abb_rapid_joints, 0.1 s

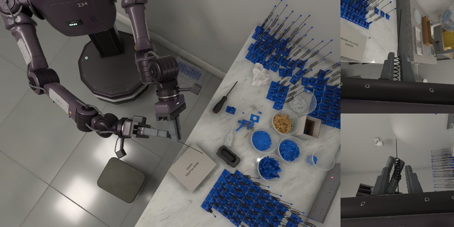R joints 70 -4 -45 55 -21 13 -33, 694 227 1068, 39 89 25, -2 28 -96, 28. L joints 61 -1 1 91 27 -91 28, 711 256 1080, 87 -3 -48, 39 -55 74, 10. Torso joints 510. Camera 791 215 1786, -22 6 -97, 23 97 1
T_ROB_R: MoveAbsJ [69.8,-3.9,-45.0,55.4,-20.8,12.7,-33.4], vmax, fine, tool0;
T_ROB_R: g_MoveTo 28.2;
T_ROB_L: MoveAbsJ [61.1,-0.9,0.9,91.4,27.4,-91.3,28.4], vmax, fine, tool0;
T_ROB_L: g_MoveTo 10.2;
Set_torso [510.3];

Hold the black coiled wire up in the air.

T_ROB_R: MoveAbsJ [69.8,-3.9,-44.9,55.5,-21.0,12.5,-33.2], vmax, fine, tool0;
T_ROB_R: g_MoveTo 0.3;
T_ROB_L: g_MoveTo 0.0;
